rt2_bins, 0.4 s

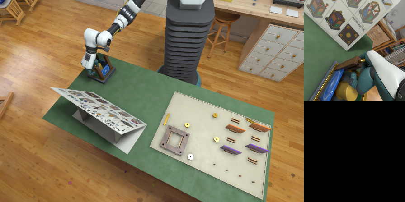R 504 -577 81, -9 -6 -99, 93 -36 -6, 2, tips 18 34 106, 20 57 108, 6 45 62, -10 43 56, -22 42 51. Base. Camera 1067 -111 823, -46 -9 -88, -12 99 -4

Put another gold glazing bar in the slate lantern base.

0 128 128 127 128 128 128 255 128 128 128 128 128 128 128 128 128 128 128 128 128 128 128 128 128 128
